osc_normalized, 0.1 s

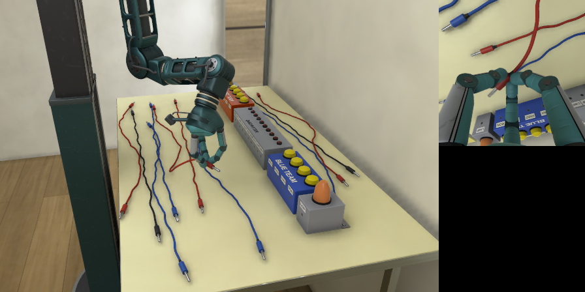R 222 -246 894, 6 3 -100, 79 62 6, 5, tips 0 -17 153, 5 3 149, -7 4 149. Base. Camera 42 -1186 1417, 20 87 -45, 97 -22 -1

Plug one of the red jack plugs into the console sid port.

[0.045, 0.156, -0.014, 0.010, -0.019, 0.099, 0.65, 0.000, 0.000, 0.000, 0.000, 0.000, 0.000, 0.000, 0.000, 0.000, 0.000, 0.000, 0.000]
